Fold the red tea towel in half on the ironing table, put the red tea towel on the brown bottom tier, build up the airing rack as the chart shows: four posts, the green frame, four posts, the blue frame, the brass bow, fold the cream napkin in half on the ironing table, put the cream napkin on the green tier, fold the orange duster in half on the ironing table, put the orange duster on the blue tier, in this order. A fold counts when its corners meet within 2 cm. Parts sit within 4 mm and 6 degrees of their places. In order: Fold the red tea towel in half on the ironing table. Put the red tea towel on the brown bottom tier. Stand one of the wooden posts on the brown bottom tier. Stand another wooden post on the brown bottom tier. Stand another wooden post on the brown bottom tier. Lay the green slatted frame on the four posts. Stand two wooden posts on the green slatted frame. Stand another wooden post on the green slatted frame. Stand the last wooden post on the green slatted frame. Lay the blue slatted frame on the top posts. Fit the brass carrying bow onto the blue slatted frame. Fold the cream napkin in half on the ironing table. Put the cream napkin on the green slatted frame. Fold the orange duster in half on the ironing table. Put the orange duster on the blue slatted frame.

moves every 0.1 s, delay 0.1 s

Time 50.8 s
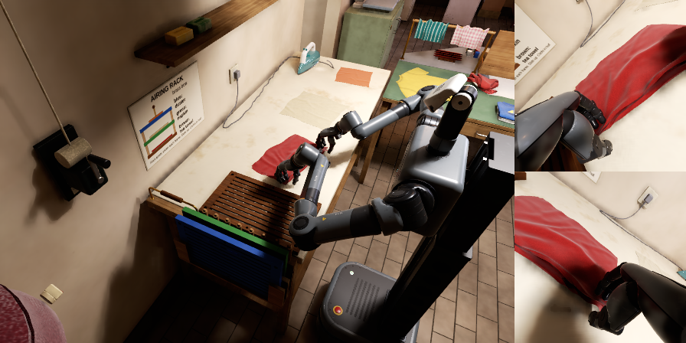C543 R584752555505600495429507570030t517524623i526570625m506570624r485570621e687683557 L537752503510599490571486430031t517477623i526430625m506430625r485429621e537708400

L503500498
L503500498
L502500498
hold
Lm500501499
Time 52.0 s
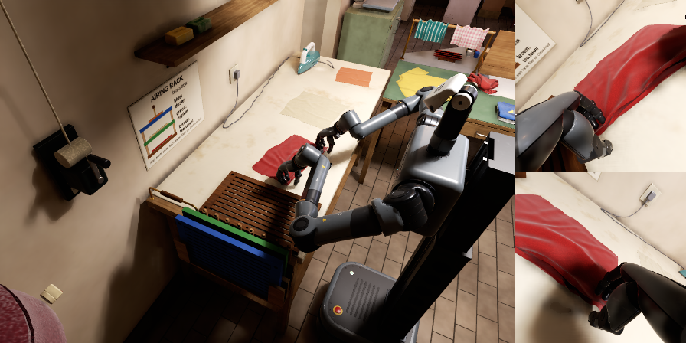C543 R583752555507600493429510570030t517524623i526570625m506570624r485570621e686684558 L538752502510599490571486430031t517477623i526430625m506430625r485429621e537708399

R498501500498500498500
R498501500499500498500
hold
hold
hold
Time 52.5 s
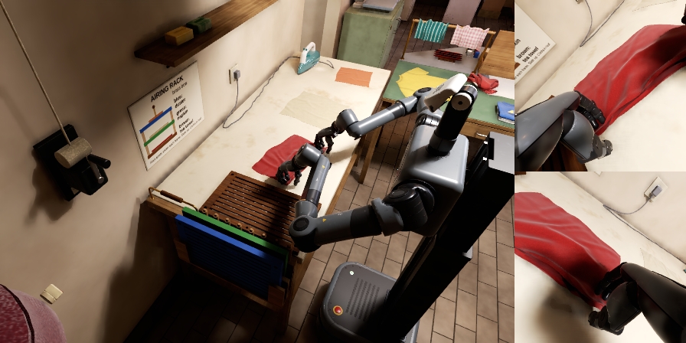C543 R582752555510599491429514569030t517524623i526570625m506570624r485570621e684686558 L538752502510599490571486430031t517477623i526430625m506430625r485429621e537708399

hold
R500500500
hold
R500501500
hold
R500501500
R500501500
hold
R500501500
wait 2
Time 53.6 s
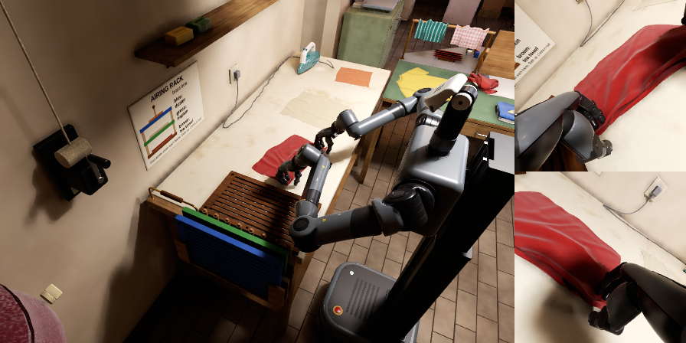C543 R582753556510599491429514569030t517524623i526570625m506570624r485570621e684686558 L538752502510599490571486430031t517477623i526430625m506430625r485429621e537708399

R501501499
hold
R502501498
R503500497
R503500497
R502501498
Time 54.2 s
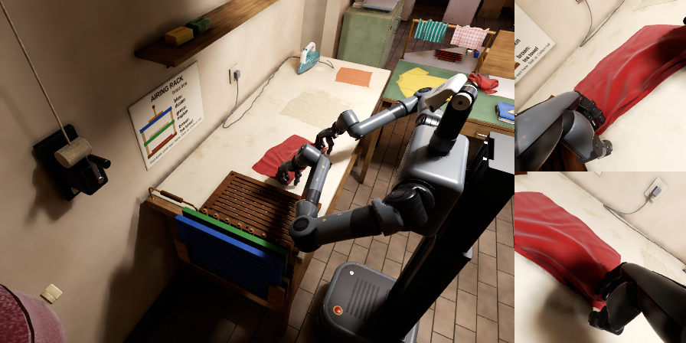C543 R583753555510599491429514569030t517524623i526570625m506570624r485570621e685686558 L538752502510599490571486430031t517477623i526430625m506430625r485429621e537708399

R502501498
R503501498
R503501498
R503500497
hold
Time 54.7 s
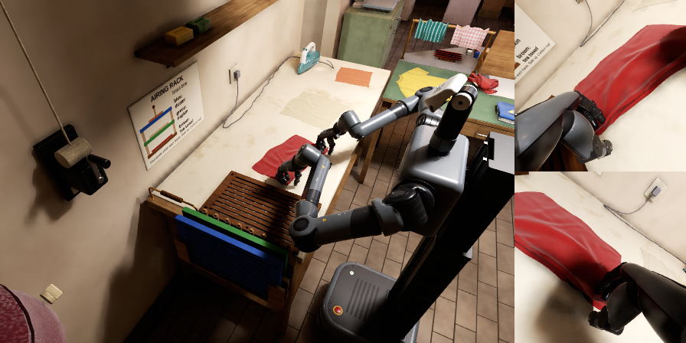C543 R584753554510599491429513570030t517524623i526570625m506570624r485570621e686685558 L538752502510599490571486430031t517477623i526430625m506430625r485429621e537708399

R502501498
R502501498
Ri500499500
R501501499
hold
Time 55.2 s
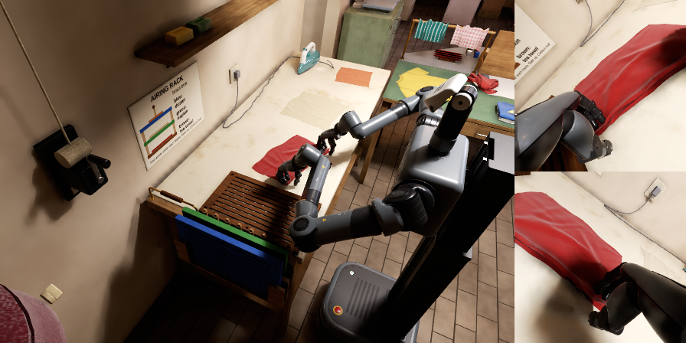C543 R585753553510599491429513569030t517524623i526571625m506570624r485570621e686684558 L538752502510599490571486430031t517477623i526430625m506430625r485429621e537708399

hold
Ri500498500
hold
L500501500
R500500500
hold
L500501499
R499501499 L499501498
R499501498 L498501498
R498500498 L498501498
R498501497i500501499 L498501498i500499500
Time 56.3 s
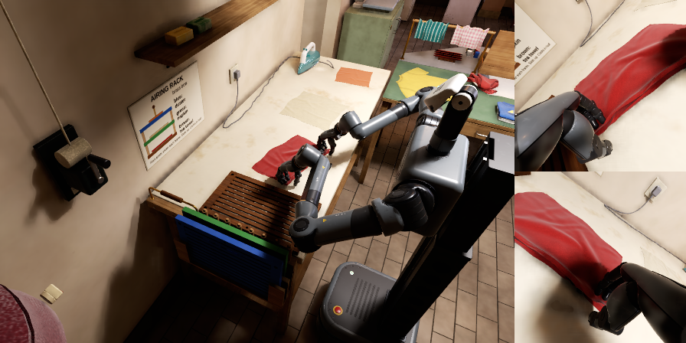C543 R585753552510599491429514570029t517524623i526569625m506570624r485570621e686685558 L538752502509599490570486430031t517477623i526430625m506430625r485429621e537708399

R498501498 L498501497
R498500498 L497501497
R498500498 L497501498
R497501498i500501501 L498501498
R497501498m500500501 L498501498
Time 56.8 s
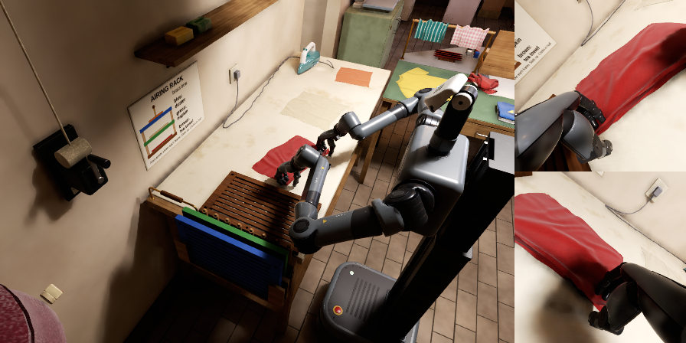C543 R584753551510599491429514570030t517524623i526570624m506570624r485570621e685687558 L537752501509599490570486430031t517477623i526430624m506430625r485429621e537708398

R498501498 L498501498i500500501m500499500
hold
R500501499
hold
hold
R500495500500498500500t500495500i501506500m500505500r500505500 L500495499500500500500t500504500i501494500m500496500r500496500
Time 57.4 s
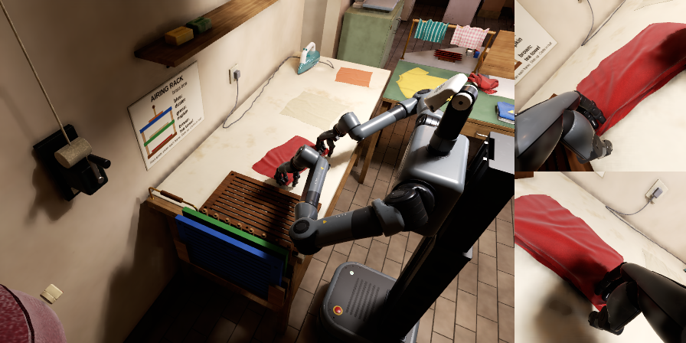C543 R583753551510599491429513570029t517524623i526570625m506570625r485570621e684688558 L536752500509599490571487430031t517477623i526430625m506429625r485429621e537708397

R500488500500497501500t500492500i501510500m500510499r499508500 L500488499501500501500t500507500i501490499m500493500r499493500
R500480500501495502500i501508500m500508499 L500480500502500502500i501492499
R501476499502492502500t500496500i500503500m500504500 L501476500502499502500i500497500
R501476500502489503500 L501476500502499502500
R501478501501486502500m500499500 L500478501502499502500i500501500
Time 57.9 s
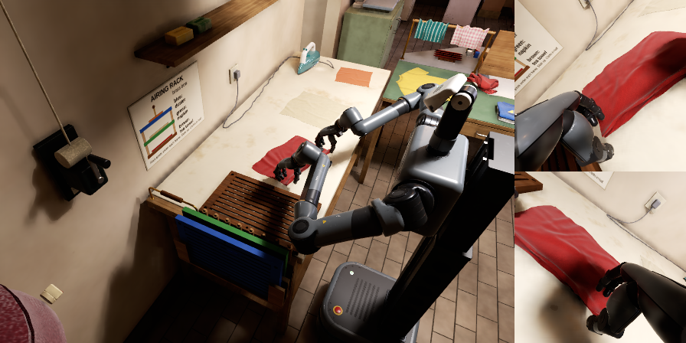C543 R583745550508599493424511564045t517516623i526578625m506578624r485578621e686679558 L536745500507599493571490431045t517483623i526422625m506423625r485423621e536706396

R500480501501485502500m500499500 L500480502
R500481501500485502500 L500482503501499501500
R500483501500485502500e490428480 L500484504501499502500
R500484500500485502500e487438478 L500485504501499502500
R500485502500486502500e491455479 L500487504502499501500
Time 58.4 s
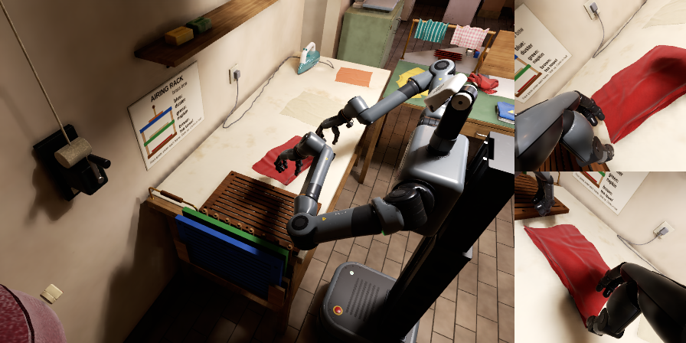C543 R583735551506600497409507540045t517516623i526578625m506578625r485578621e686649552 L536734502504600496573494432045t517484623i526423625m506423625r485422621e535703398

R501488503501486502500e493468481 L500488505502499501500
R501490504501485503500e493475484 L501490507501499502500
R501492504500486503500e495483489 L500492507501499502500
R501494504500487502500e500495496 L500495506501499502500
R500496503501489501500 L500497506501499501500
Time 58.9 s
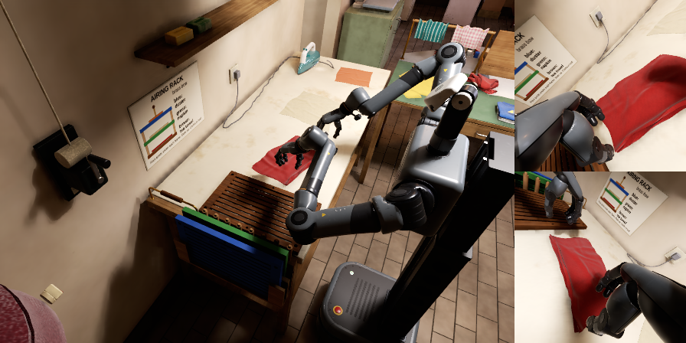C543 R584728552502600499401502513045t517516623i526578625m506578625r485578621e682632542 L536728505502600498574498433045t517484623i526423625m506423625r485422621e534701401

R500499502501491501500 L500498505501499501500
R501500501500494501500 L500499503
R501500500500497500500 L500500502
hold
hold
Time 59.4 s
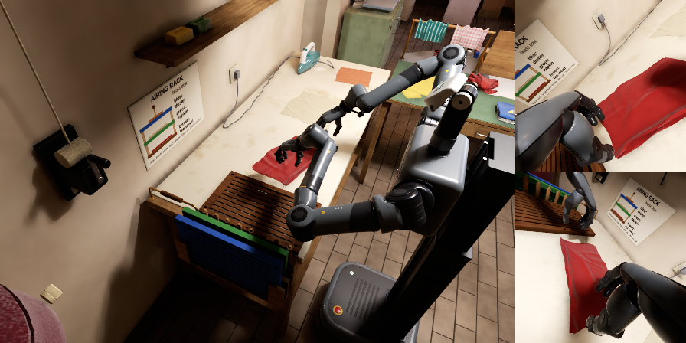C543 R584727554500600500400500499045t517516623i526578625m506578625r485578621e684635544 L536727507500600500575500434045t517484623i526423625m506423625r485422621e534700404

hold
hold
R501504500t500502500i500499500r500498500 L501504498t500497500i500501500m500501500r500501500
R502508500500501501500t500506500i500497500m500498500 L501509497501501500500t500493500i500503500m500502500
R503512500500502501500t500501500i500499500m500499500 L501513497501502501500t500498500i500501500m500501500
